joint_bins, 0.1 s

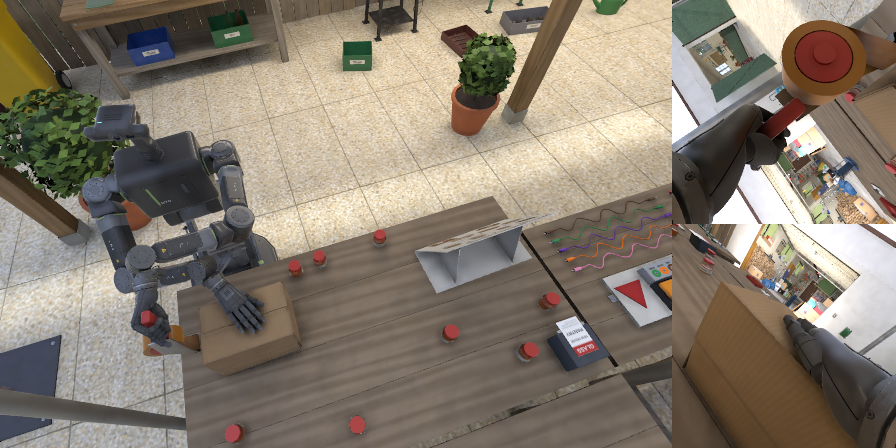R joints 65 1 -62 85 12 -64 47, 590 148 137, 39 20 -90, 81 39 44, 30, tips 55 104 74, 27 143 97, 4 154 102, -18 145 97, -40 123 85. L joints 95 1 -63 74 22 -81 -34, 667 -26 366, 79 55 -29, -49 84 24, 0, tips 21 -67 103, 22 -70 127, 5 -29 83, -8 -28 73, -18 -27 78. Torso joints 248. Base. Camera 1065 341 1281, -52 15 -84, 35 94 -5

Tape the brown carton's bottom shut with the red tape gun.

128 128 128 128 128 128 128 39 129 127 128 128 128 128 128 128 128 128 128 128 128 128 128 128 131 127 131 130 127 124 0 128 128 128 128 128 128 128 128 128 128 128 128 128 128 128 128 128 128 128
